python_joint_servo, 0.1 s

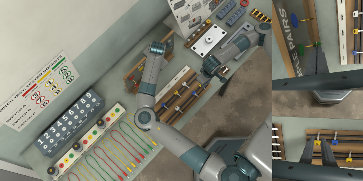R joints 63 36 -76 123 -110 100 89, 481 -137 72, 0 0 -100, 11 99 0, 20. L joints 83 10 -81 71 74 -92 -31, 732 11 166, 13 0 -99, -99 0 -13, 1. Torso joints 747. Base. Camera 185 508 1813, 30 -19 -94, -71 -70 -8
right.servo_j([1.105, 0.620, -1.318, 2.142, -1.914, 1.743, 1.550])
right.gripper.move(0.020)
left.servo_j([1.455, 0.182, -1.409, 1.242, 1.297, -1.597, -0.537])
left.gripper.move(0.001)
torso.move(0.747)
base.move(0.000, 0.000, 0.000)

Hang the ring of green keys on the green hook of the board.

right.servo_j([1.104, 0.622, -1.317, 2.143, -1.913, 1.741, 1.550])
left.servo_j([1.446, 0.171, -1.413, 1.209, 1.286, -1.579, -0.559])
left.gripper.move(0.000)
